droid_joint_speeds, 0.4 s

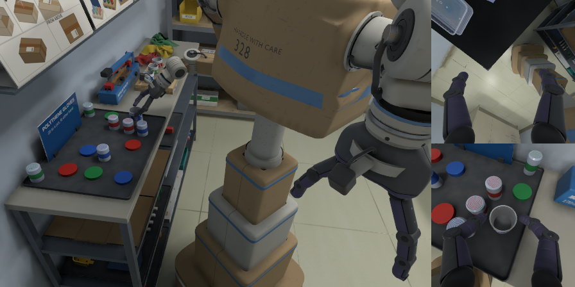R joints -28 -10 63 116 -51 -33 113, 204 -514 72, 64 -29 -71, -41 -91 0, 60, tips 0 -39 146, 0 38 146. L joints -19 147 18 107 -58 45 -130, 349 398 418, 0 0 -100, 0 -100 0, 126, tips 0 75 146, 0 -74 147. Torso joints 659. Base. Camera 638 462 722, -53 -58 -62, -77 63 6

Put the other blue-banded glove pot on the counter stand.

[0.02, -0.01, -0.01, -0.08, 0.05, 0.03, -0.09, 0.73, 0.000, 0.025, 0.000, 0.000, -0.024, 0.000, 0.00, 0.00, 0.00, 0.00, 0.00, 0.00, 0.00, 0.00, 0.000, 0.000, 0.000, 0.000, 0.000, 0.000, 0.000, 0.000, 0.000, 0.000]
